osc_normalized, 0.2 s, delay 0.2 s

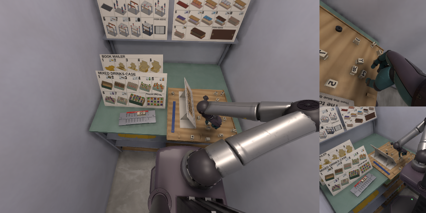R 360 -183 99, -1 0 -100, -12 -99 0, 19, tips 15 23 124, 15 70 125, 6 44 74, -10 40 66, -21 39 59. Base. Head 3 57. Camera 11 155 842, 54 3 -84, 5 -100 0

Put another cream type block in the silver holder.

[-0.001, -0.009, -0.012, 0.004, 0.003, -0.007, 0.61, 0.000, 0.000, 0.000, 0.000, 0.000, 0.000, 0.000, 0.000, 0.000, 0.000, 0.000, 0.000, 0.000, 0.000, 0.000, 0.000, 0.000, 0.000, 0.000, 0.000]
